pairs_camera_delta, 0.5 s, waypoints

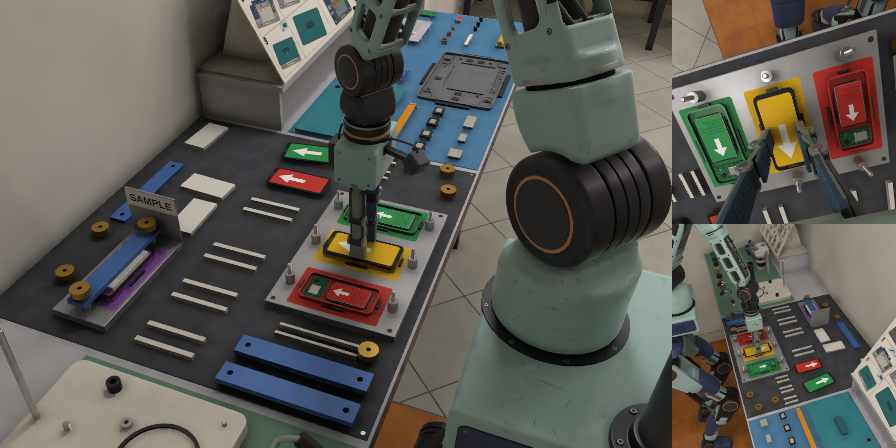R 42 20 1026, 0 79 62, -37 57 -73, 33. Base. Camera 1477, 0 -79 -62

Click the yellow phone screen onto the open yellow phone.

position x=-1 y=+6 z=+5 | base forward=+0 left=+0 turn_left=+0.0
